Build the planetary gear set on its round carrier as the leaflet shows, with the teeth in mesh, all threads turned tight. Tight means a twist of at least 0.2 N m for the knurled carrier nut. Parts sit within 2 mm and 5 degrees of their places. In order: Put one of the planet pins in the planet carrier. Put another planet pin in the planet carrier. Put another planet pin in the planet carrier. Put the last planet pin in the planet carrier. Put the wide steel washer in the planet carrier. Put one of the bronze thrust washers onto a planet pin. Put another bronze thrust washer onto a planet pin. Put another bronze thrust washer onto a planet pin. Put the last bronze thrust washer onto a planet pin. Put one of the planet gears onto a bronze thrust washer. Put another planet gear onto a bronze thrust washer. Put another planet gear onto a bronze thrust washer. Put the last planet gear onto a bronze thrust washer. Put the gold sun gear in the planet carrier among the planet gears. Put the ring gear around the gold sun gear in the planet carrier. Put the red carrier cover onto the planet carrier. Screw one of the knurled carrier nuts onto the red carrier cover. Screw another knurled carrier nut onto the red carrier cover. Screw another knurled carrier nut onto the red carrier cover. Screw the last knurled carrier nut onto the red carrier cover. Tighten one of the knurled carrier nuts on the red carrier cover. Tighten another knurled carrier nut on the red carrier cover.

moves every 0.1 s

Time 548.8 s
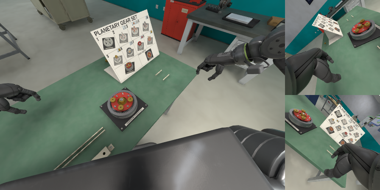C558 R569579327500600500426500567025t512513605i512566606m505536562r491533555l482533550e626563256 L403579291499600500462500408025t513487605i513434605m505463562r492466555l482467550e376563199 E488557

B541452466
B541453467
B538456469
B533461472
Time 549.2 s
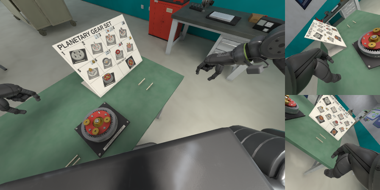C558 R568580327500600500426500567025t512513605i512566606m505536562r491533555l482533550e626563256 L402579290499600499462499408025t513487605i513434605m505463562r492466555l482467550e375563198 E487557

B527469477
B520478484
B511488491
hold
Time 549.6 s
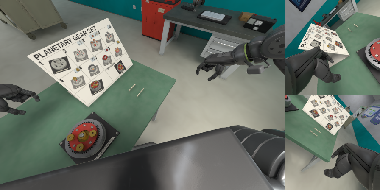C558 R568580326499600500426499567025t512513605i512566606m505536562r491533555l482533550e627563256 L402579290499600499462499408025t513487605i513434605m505463562r492466555l482467550e376563201 E487557

hold
hold
hold
hold
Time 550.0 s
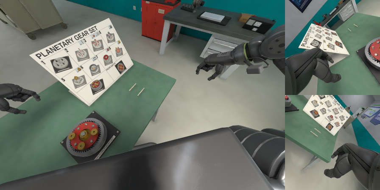C558 R568579327500600500426500567025t512513605i512566606m505536562r491533555l482533550e628563258 L403579291499600500462500408025t513487605i513434605m505463562r492466555l482467550e377563203 E488557

hold
hold
hold
E508500
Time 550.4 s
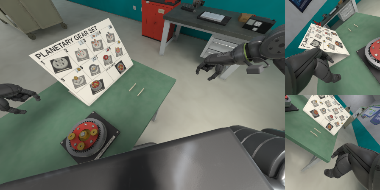C558 R568579327500600500426500567025t512513605i512566606m505536562r491533555l482533550e628563257 L403579291499600500462500408025t513487605i513434605m505463562r492466555l482467550e377563203 E488557

E532500
E566500
E597500
E614500
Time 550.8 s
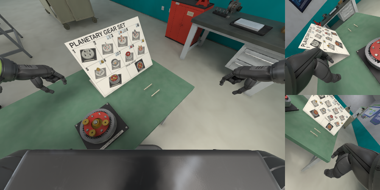C558 R591579304500600500448500585025t512513605i512566606m505536562r491533555l482533550e629563221 L422579316499600500438500422025t513487605i513434605m505463562r492466555l482467550e373563239 E504557

E613500
E593500
E559500
hold
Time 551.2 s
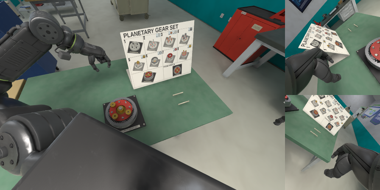C558 R611579267500600500483500599025t512513605i512566606m505536562r491533555l482533550e615563175 L458579340499600500413500450025t513487605i513434605m505463562r492466555l482467550e384563286 E525557

hold
hold
hold
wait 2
L498504508500501500500
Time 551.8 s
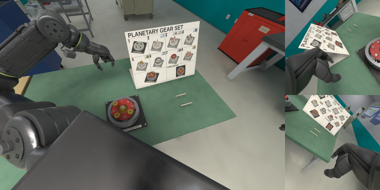C558 R611579264500600500485500599025t512513605i512566606m505536562r491533555l482533550e614563173 L460579341499600500412500452025t513487605i513434605m505463562r492466555l482467550e385563289 E527557

L497510517
L495517530500503500500
L493523540500503500500
L492526547500504500500
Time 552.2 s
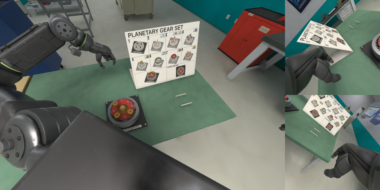C558 R611579264500600501485499599025t512513605i512566606m505536562r491533555l482533550e614563173 L458586352499600499411499455025t513487605i513434605m505463562r492466555l482467550e386561292 E527557

L491528549501504500500
L493528550501504500500
L495528550501504499500
L501528550501504499500
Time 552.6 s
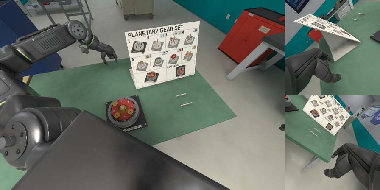C558 R611579264500600501485499599025t512513605i512566606m505536562r491533555l482533550e614563173 L456596370500600499408500460025t513487605i513434605m505463562r492466555l482467550e390555301 E527557

L507527550502504500500
L517524549502503500500
L525522546
L534519542
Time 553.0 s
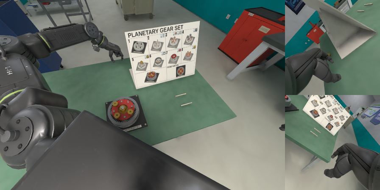C558 R611579264500600500485500599025t512513605i512566606m505536562r491533555l482533550e614563172 L462604387500600499407500464025t513487605i513434605m505463562r492466555l482467550e401549316 E527557

L540516537
L545514534
L547512532
L548513530e554505530
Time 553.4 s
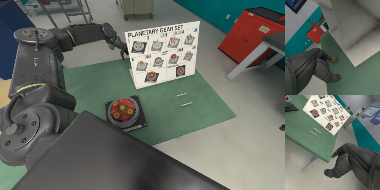C558 R611579264500600500485500599025t512513605i512566606m505536562r491533555l482533550e614563172 L477610399500600499407500464025t513487605i513434605m505463562r492466555l482467550e418550329 E527557

L546514527501500500500
L538514521
L528512513
L515508507
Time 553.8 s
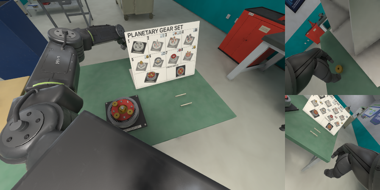C558 R611579264500600500485500599025t512513605i512566606m505536562r491533555l482533550e614563172 L490615406500600499407499464025t513487605i513434605m505463562r492466555l482467550e434553336 E527557

L507503502
hold
hold
hold
L498505498
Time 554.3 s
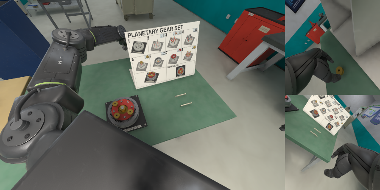C558 R611579264500600500485500599025t512513605i512566606m505536562r491533555l482533550e614563172 L491615407500600500407500464025t513487605i513434605m505463562r492466555l482467550e436554337 E527557

L497510496
L497514496
L498514497
L499510499
